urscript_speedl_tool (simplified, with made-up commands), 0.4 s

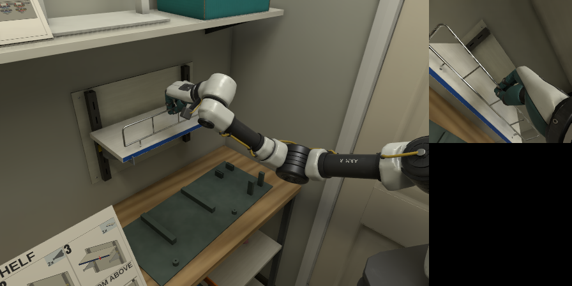R -112 411 838, -24 85 46, -77 -46 45, 0, tips 16 48 122, 22 53 126, 6 46 124, -13 46 122, -27 48 109. Base. Camera 830, 2 53 85, 100 -4 0

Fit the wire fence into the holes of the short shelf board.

speedl(in_tool([0.002, -0.007, 0.017, 0.01, -0.04, 0.03]), a=5)
rq_move(255)
set_thumb([0.000, 0.000, 0.000])
set_index([0.000, 0.000, 0.000])
set_middle([0.000, 0.000, 0.000])
set_ring([0.000, 0.000, 0.000])
set_little([0.000, 0.000, 0.000])
set_base([0.000, 0.000, 0.000])
